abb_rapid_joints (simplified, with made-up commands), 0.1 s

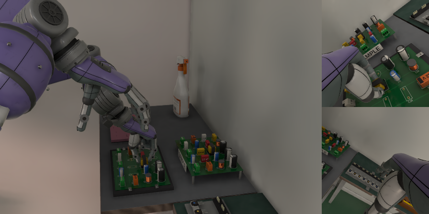R joints 156 65 -71 120 -88 101 -126, 459 -238 285, 0 0 -100, 100 0 0, 96, tips 15 -12 123, 21 106 124, 4 106 125, -13 107 122. L joints 137 32 -102 117 56 -80 93, 544 42 37, 1 0 -100, -100 -3 -1, 8, tips 15 -30 124, 15 -61 125, 6 -45 63, -10 -42 56. Torso joints 225. Base. Camera 467 -822 546, 14 92 -37, 99 -15 -1
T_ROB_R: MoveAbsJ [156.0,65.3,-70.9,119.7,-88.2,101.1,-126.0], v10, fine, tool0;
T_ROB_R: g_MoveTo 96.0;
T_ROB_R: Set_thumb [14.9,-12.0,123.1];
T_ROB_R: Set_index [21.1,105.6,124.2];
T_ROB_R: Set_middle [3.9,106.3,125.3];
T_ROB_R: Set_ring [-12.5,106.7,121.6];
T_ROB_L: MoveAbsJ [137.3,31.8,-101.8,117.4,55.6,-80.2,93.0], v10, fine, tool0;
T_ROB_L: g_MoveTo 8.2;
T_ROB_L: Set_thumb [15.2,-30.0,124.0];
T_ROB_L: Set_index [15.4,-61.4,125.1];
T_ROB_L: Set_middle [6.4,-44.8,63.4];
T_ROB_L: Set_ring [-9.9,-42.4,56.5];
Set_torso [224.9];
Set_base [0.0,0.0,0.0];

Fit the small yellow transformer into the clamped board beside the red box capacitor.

T_ROB_L: MoveAbsJ [137.2,31.8,-101.8,117.3,55.5,-80.2,93.0], v10, fine, tool0;
T_ROB_L: g_MoveTo 9.9;
T_ROB_L: Set_thumb [15.1,-28.3,124.0];
T_ROB_L: Set_index [15.3,-63.1,125.3];
T_ROB_L: Set_middle [6.3,-44.8,63.3];
T_ROB_L: Set_ring [-9.9,-42.5,56.4];
Set_base [0.1,-0.1,0.0];
